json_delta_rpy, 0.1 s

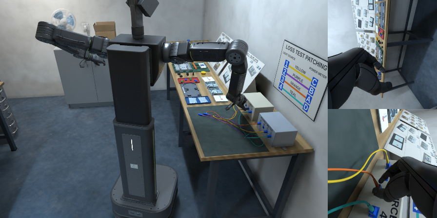R 211 -614 52, 17 -65 -74, 97 24 1, 7, tips 16 27 104, 13 53 105, 5 38 53, -8 36 47, -19 35 43. L 312 387 218, 70 18 -69, -25 97 0, 13, tips 12 -22 104, 13 -58 106, 5 -37 62, -8 -34 56, -18 -33 50. Base. Camera -1170 -445 836, 83 21 -52, 24 -97 -1

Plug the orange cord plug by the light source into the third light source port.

{"right": {"grip": 0.09, "thumb": {"thumb_x": -1.1, "thumb_y": -0.8, "thumb_z": 0.0}, "middle": {"middle_x": 0.0, "middle_y": -2.0, "middle_z": 2.0}, "ring": {"ring_x": 0.1, "ring_y": -1.2, "ring_z": 3.8}, "little": {"little_x": -0.4, "little_y": -1.0, "little_z": 2.6}}, "left": {"grip": 0.17}}
